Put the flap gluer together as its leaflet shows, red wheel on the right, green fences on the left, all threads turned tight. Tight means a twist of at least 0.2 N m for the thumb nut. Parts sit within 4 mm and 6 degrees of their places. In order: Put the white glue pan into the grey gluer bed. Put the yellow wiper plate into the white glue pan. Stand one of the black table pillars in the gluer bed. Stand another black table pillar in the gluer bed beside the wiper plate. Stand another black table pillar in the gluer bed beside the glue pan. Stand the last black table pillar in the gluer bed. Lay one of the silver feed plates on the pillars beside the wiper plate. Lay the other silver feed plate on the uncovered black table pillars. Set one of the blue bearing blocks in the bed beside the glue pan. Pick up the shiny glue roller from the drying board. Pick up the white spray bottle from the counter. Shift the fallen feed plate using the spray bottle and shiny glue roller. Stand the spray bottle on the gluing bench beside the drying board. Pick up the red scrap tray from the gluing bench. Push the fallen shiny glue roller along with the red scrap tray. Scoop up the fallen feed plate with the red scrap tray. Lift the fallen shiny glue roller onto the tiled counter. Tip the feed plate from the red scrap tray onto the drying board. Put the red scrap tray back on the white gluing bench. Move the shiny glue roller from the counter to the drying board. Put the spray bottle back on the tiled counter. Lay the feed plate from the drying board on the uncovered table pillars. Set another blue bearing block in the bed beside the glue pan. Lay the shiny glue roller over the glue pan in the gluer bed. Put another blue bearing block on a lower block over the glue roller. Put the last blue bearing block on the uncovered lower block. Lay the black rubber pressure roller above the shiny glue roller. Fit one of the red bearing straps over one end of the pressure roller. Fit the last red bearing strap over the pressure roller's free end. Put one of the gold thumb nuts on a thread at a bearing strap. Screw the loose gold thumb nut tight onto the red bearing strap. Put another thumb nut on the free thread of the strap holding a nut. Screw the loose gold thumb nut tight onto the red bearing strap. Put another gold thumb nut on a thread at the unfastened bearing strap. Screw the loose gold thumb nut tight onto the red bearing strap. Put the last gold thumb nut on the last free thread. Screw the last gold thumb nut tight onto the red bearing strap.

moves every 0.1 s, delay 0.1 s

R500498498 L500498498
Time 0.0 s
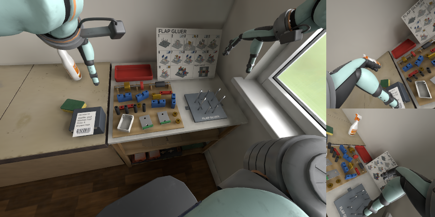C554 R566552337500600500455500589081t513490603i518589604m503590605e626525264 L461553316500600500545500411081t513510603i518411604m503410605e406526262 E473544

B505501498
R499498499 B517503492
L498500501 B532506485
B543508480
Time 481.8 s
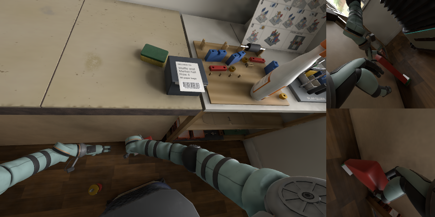C561 R506700287549584477474539588001t512529603i520542603m504543602e550610259 L453691274525597506407526475035t512485604i518437605m504437605e411592232 E478536

R493498498503509500500t504532483 L491496502500504503500
R493498498503510500500 L493496502500504502500
R493498498503510500500 L494497501499503502500
R493498498503509500500 L495497500499502502500
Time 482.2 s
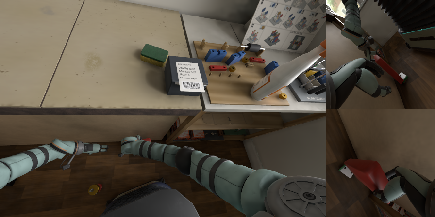C561 R503700287546585474488536593001t513529603i520542603m504543602e544610257 L449691275522598504404522481035t512485604i518437605m504437605e412591235 E478536

R494498498503509499500 L495497500500502502500
R495498498503508499500 L496497500500502502500
R496498498502506500500 L497497500
R498497499501504500500 L498497500500501501500
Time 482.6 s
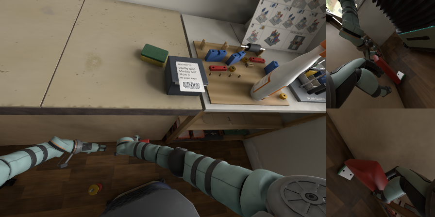C561 R500701286543585471500532595001t513529603i520542603m504543602e537608256 L447691276519598503403520483035t512485604i518437605m504437605e412590236 E478536

R500497500501501500500
hold
hold
hold
R503498497502499501500 L501498499
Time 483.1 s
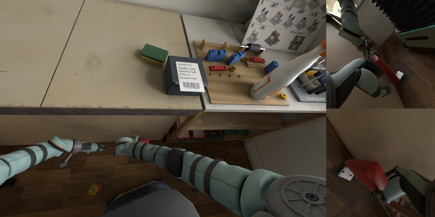C561 R500701286543586471502531595001t513529603i520542603m504543602e535607256 L446691276519598503403519484035t512485604i518437605m504437605e412589236 E478536

R505499495504499501500
R506499495506498502500
R506500495506498502500e512505499
R505503496e503501501
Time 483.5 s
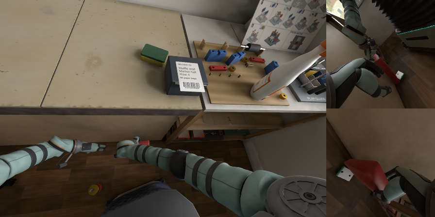C561 R501701285542588477500526597001t513529603i520542603m504543602e539609254 L446691276519598503403519484035t512485604i518437605m504437605e412589236 E478536

R503504498501499501500e494498500
R500504499e490496499
R500504499t505532482i497487494e488496500
R501502497498498499500e493499501
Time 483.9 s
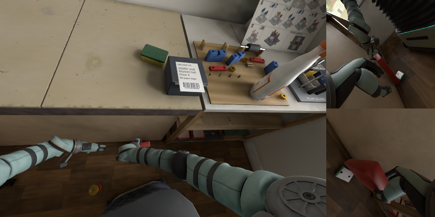C561 R502704284541589480498523597001t513529603i520542603m504543602e539609254 L446691276519598503403519484035t512485604i518437605m504437605e412590236 E478536

R500498495496496498500t505532483i498488495
R500496492495495498500i501491497
R502496491495495499500i502492498
R503496490496495499500
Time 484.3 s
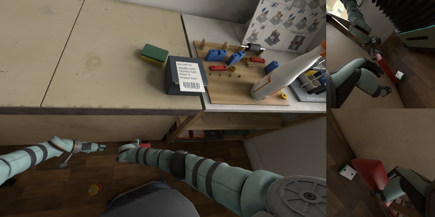C561 R502704281544587478494528596001t515529603i514543603m504542602e539609253 L446691276519598503403519484035t512485604i518437605m504437605e412589236 E478536

R504497490497496499500t502532483i501489496
R505497490498496499500i501487495
R505497489499497499500
R505498489499497499500i499486494
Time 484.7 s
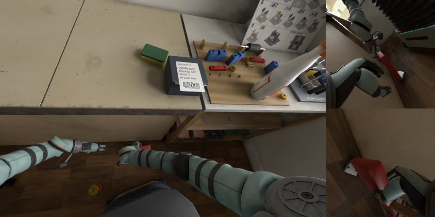C561 R504704277547585476488533594002t515529603i518544605m504542602e543611252 L446691276519598503403519484035t512485604i518437605m504437605e412589236 E478536

R505498489i496486493
R504498490499498499500
R504498490499498499500t502532483i500489495
R505498489
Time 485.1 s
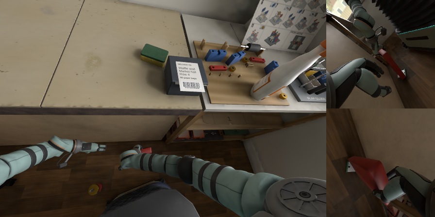C561 R506704273549584477485534593001t514529603i517543604m504542602e546612250 L446691276519598503403519484035t512485604i518437605m504437605e412589236 E478536

R504498490500499500500
R504498491499498499500
R503498494t501532483i502490496
R502498497
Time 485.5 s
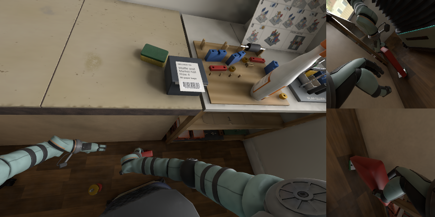C561 R507704268551583477483535592001t515529603i514544604m504542602e549614248 L446691276519598503403519484035t512485604i518437605m504437605e412589236 E478536

hold
hold
R500495500
R500491501t500531483i500488495
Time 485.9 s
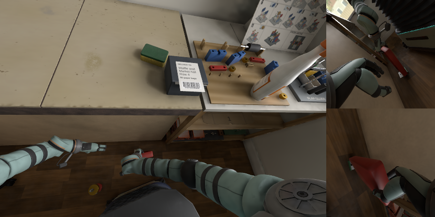C561 R508704268551583477483536592001t515529603i516544604m504542602e550614247 L446691276519598503403519484035t512485604i518437605m504437605e412589236 E478536

R500489502
R499489501500501500500
R497492498499503500500t499531483i503489496
R495495495499506500500
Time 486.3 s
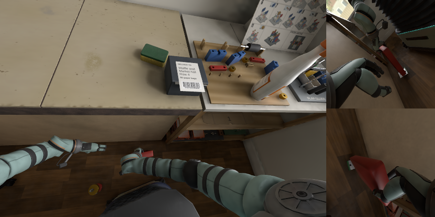C561 R507700268551583477483536592001t514529603i514544604m504542602e552614247 L446691276519598503403519484035t512485604i518437605m504437605e412589236 E478536

R492497493498509500500
R490498491498511500500
R489497490498511500500
R489497490497511501500i496488495m500488493e484496501
